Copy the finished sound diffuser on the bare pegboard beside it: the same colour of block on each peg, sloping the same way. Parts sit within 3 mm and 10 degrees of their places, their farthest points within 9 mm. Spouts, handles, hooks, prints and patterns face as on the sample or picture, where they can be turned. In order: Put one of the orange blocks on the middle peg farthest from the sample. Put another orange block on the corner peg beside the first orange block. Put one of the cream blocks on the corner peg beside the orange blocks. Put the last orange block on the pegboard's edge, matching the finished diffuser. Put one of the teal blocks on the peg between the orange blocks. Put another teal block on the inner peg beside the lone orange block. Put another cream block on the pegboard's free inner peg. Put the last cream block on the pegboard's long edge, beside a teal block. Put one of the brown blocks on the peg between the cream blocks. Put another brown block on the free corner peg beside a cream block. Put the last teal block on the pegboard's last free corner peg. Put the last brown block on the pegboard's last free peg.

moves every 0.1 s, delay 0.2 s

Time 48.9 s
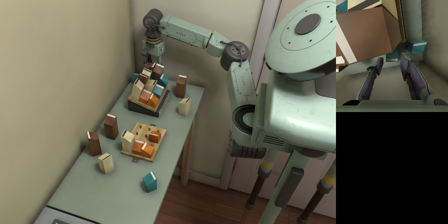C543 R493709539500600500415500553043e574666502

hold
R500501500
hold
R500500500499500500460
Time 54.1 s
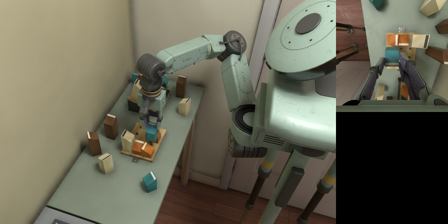C543 R494699442500600500405500533036e565651496

R499519500
R499517500
R500516500
R500515500
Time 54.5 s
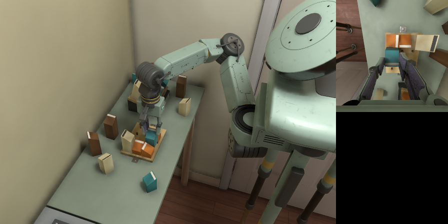C543 R493707442501600499405501532036e564655497

R500515500
R500512500
R500508500
R500504500
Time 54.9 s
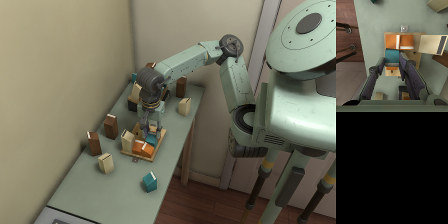C543 R493710442501600500405501532036e564656498

R500500500
R500498500
R500497500
hold
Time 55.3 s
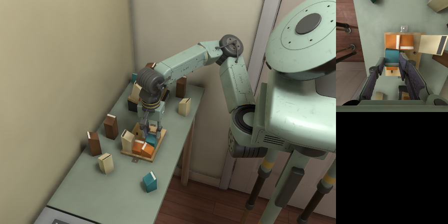C543 R493710442501600500405501532036e564656498

hold
R500498500500500500510
R499499500
R500501500
hold
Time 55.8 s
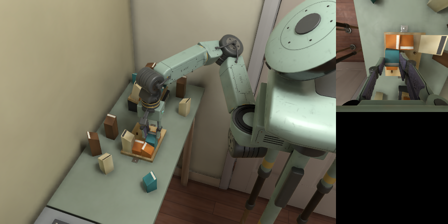C543 R493710442501600500405501532041e564655497

hold
R500500500
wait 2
R500494500
R500489500500500501500
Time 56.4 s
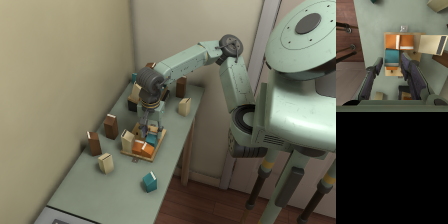C543 R493710442501600500405501532046e564656498

R500487497500499501500
R500489492500496500500
R499494480500490500500
R499498467500484500510
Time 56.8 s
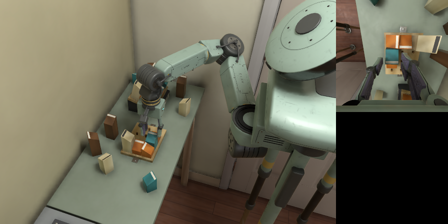C543 R493705441500600500404500530046e563654497

R500500453500477500500e455510494
R500500445500472500500e445511489
R499501439500470500500e442504481
R499500440500471500500
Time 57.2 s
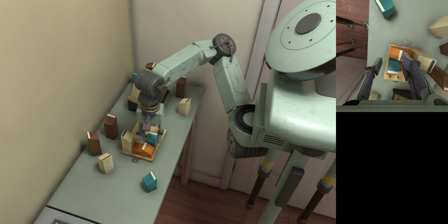C543 R493705423500600500400500499056e547656494

R500500448500474500500
R500500458499479500500
R500500474499487500500
R500500487499494500500
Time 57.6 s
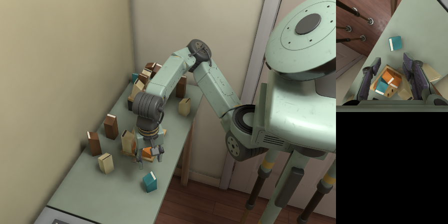C543 R492705401500600501408500462056e527654483

hold
R499500499500499500500
hold
hold
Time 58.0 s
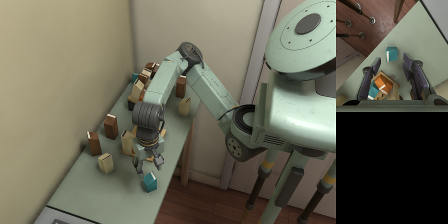C543 R492705397500600500410500457056e524654481

R500503500
R501506500
R501514500
R500522501
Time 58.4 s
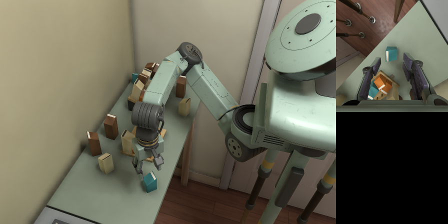C543 R492706397500600500410500456056e523655481

R500526501
R500525500499500500460
R500517500499500500460
R500510500500501500460
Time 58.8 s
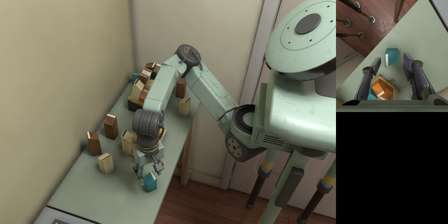C543 R493715397500600500410501456056e522659482

R500504500500501501460
R500501500500500501460
R500500500500500500463
hold
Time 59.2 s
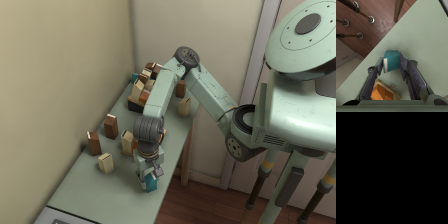C543 R492719397500600500410500457037e522660483

hold
hold
R500498500
R500495502500501500500
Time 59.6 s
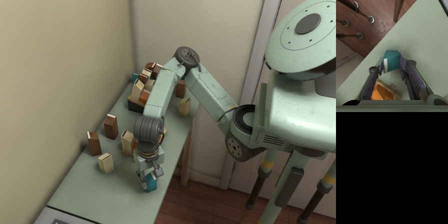C543 R492719397500600500410500457036e522660483

R499489507500507500500
R498481513500515500500
R497472522500526500500e523489511
R496466530500534500500e525494513
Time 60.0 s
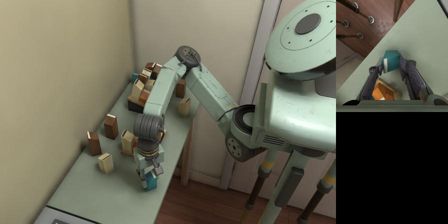C543 R492714400500600500406500467036e526658484

R496463534500539499500e530489512
R496463535500540499500e534481508
R496466535501541500500e536478506
R496472536501542500500e527492507
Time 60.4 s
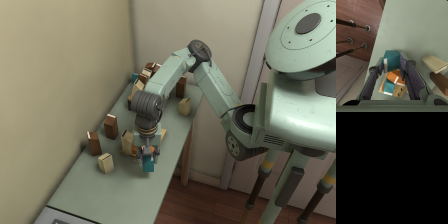C543 R490699414500600499402500520036e539652489

R495483535500541499500e524498508
R495490536500541500500e527493505
R496496535501540500500e526494505
R496499535501540500500e519503507
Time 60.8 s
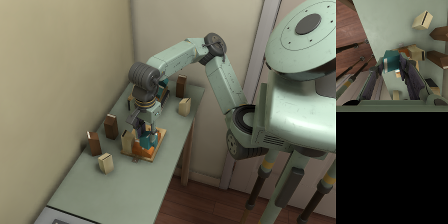C543 R489690429500600499432501573036e551649492

R495501536500542500500e520501505
R495502535500541500500e523494501
R496506534500540500500e517503504
R496514532501537500500e512510507
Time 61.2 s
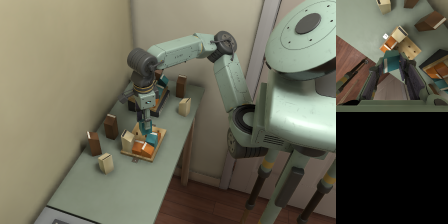C543 R487690444500600499486501599036e560648494

R496528526501530500500e510512508
R498535518500521500500
R499529509500511500500
R500516503
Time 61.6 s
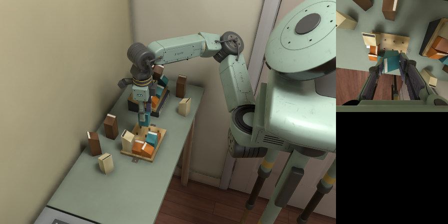C543 R486699454500600500526500596036e565653497

R500507500
hold
hold
hold
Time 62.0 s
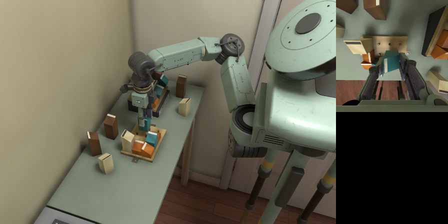C543 R486705456500600500532500595036e565655497

R501503497500501500500
R503508494
R503512493
R502513495
R501515497
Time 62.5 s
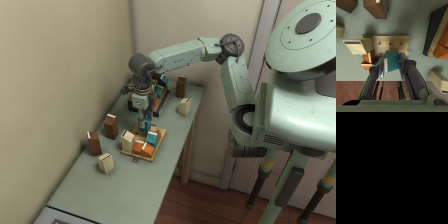C543 R486708454500600500533500594036e565655498

R501516499
R500517500
R500516500
R500517500
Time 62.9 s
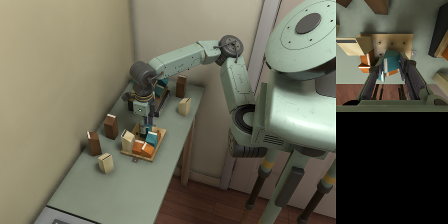C543 R487713453500600500533500594036e565657498

R500515500
R500509500
R500505500
R500501500
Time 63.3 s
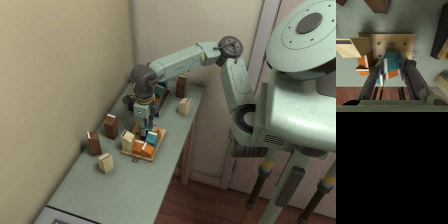C543 R487715453500600500533500594036e565658499

R500498500
hold
hold
R500499500500500500510
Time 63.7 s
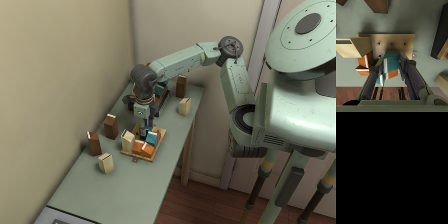C543 R487715453500600500533500594036e565658499

R500500500
hold
hold
hold
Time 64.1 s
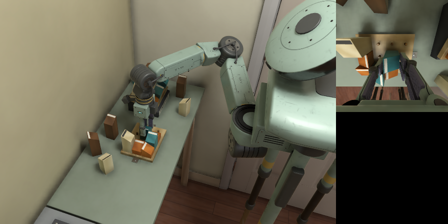C543 R487715453500600500533500594046e565658499

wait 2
R500495500
R498488499
R494475494500502500500
R488465486500505500510e482488492
